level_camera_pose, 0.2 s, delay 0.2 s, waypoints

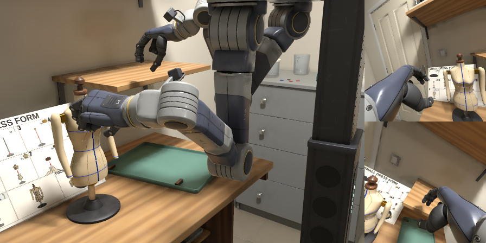R -109 143 1053, -42 90 10, -69 -38 61, 43, tips 15 18 124, 23 75 126, 6 76 125, -10 40 66, -21 39 60. L -189 226 713, -44 69 58, 83 56 -4, 43, tips 14 -18 124, 24 -76 126, 6 -76 125, -10 -40 66, -22 -39 60. Base. Camera 560, -1 30 95, 100 3 0
R473536513458590510431462561043t500500500i500500500m500500500r500500500l500500500 L453556428456569558583556496043t500500500i500500500m500500500r500500500l500500500 B500500500

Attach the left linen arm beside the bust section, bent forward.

done
